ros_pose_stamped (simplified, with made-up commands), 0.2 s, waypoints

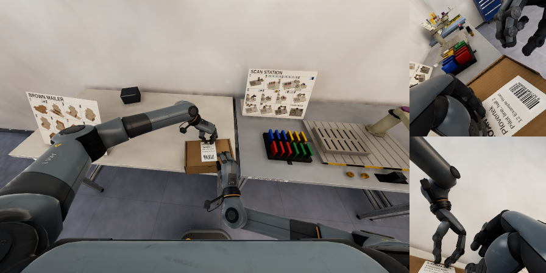R 422 -65 142, 84 21 -51, 55 -21 81, 20, tips 18 28 123, 25 64 124, 6 65 124, -13 40 66. L 553 -18 99, -7 -3 -100, 1 100 -3, 9, tips 18 -36 123, 25 -61 125, 6 -60 124, -14 -63 121. Base. Head 0 51. Camera 124 -1 672, 63 0 -78, 0 -100 0
right_pose: {position: {x: 0.4219, y: -0.0651, z: 0.1418}, orientation: {x: 0.643, y: 0.582, z: 0.440, w: 0.231}}
right_gripper: {position: 0.0202}
right_thumb: {thumb_x: 0.0178, thumb_y: 0.0278, thumb_z: 0.1234}
right_index: {index_x: 0.0251, index_y: 0.0645, index_z: 0.1242}
right_middle: {middle_x: 0.0056, middle_y: 0.0647, middle_z: 0.1244}
right_ring: {ring_x: -0.0131, ring_y: 0.0401, ring_z: 0.0665}
left_pose: {position: {x: 0.5534, y: -0.0175, z: 0.0993}, orientation: {x: -0.005, y: -0.999, z: 0.016, w: 0.033}}
left_gripper: {position: 0.0085}
left_thumb: {thumb_x: 0.0181, thumb_y: -0.0356, thumb_z: 0.1225}
left_index: {index_x: 0.0248, index_y: -0.0613, index_z: 0.1248}
left_middle: {middle_x: 0.0056, middle_y: -0.0599, middle_z: 0.1238}
left_ring: {ring_x: -0.0140, ring_y: -0.0626, ring_z: 0.1210}
base: {forward: 0.0000, left: 0.0000, turn_left: 0.000}
head: {pan: 0.002, tilt: 0.894}

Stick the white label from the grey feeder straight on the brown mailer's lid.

right_pose: {position: {x: 0.4170, y: -0.0732, z: 0.1427}, orientation: {x: 0.644, y: 0.581, z: 0.440, w: 0.233}}
right_gripper: {position: 0.0193}
right_thumb: {thumb_x: 0.0178, thumb_y: 0.0283, thumb_z: 0.1232}
right_index: {index_x: 0.0250, index_y: 0.0654, index_z: 0.1243}
right_middle: {middle_x: 0.0056, middle_y: 0.0648, middle_z: 0.1244}
right_ring: {ring_x: -0.0132, ring_y: 0.0401, ring_z: 0.0666}
left_pose: {position: {x: 0.5538, y: -0.0153, z: 0.0946}, orientation: {x: -0.005, y: -0.999, z: 0.015, w: 0.035}}
left_gripper: {position: 0.0184}
left_thumb: {thumb_x: 0.0163, thumb_y: -0.0284, thumb_z: 0.1241}
left_index: {index_x: 0.0247, index_y: -0.0619, index_z: 0.1250}
left_middle: {middle_x: 0.0056, middle_y: -0.0636, middle_z: 0.1254}
left_ring: {ring_x: -0.0144, ring_y: -0.0625, ring_z: 0.1210}
base: {forward: 0.0001, left: 0.0000, turn_left: 0.001}
head: {pan: -0.001, tilt: 0.894}
